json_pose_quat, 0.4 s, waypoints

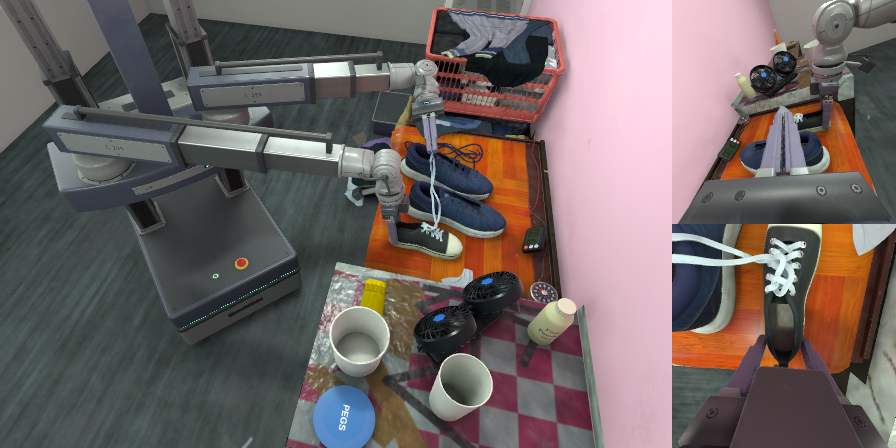R 569 413 32, 15 14 -98, 69 -72 0, 51. L 493 561 201, 82 -50 -27, -57 -77 -29, 2. Camera 1034 -57 912, -52 31 -80, 53 85 -1
{"right": {"position": [0.569, 0.413, 0.032], "rotation": [0.040, -0.924, -0.369, -0.095], "gripper": 0.051}, "left": {"position": [0.493, 0.561, 0.201], "rotation": [0.073, 0.723, -0.331, 0.601], "gripper": 0.002}}

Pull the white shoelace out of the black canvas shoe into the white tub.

{"right": {"rotation": [0.040, -0.924, -0.369, -0.096], "gripper": 0.041}, "left": {"position": [0.471, 0.559, 0.159], "rotation": [0.065, 0.775, -0.347, 0.525], "gripper": 0.004}}
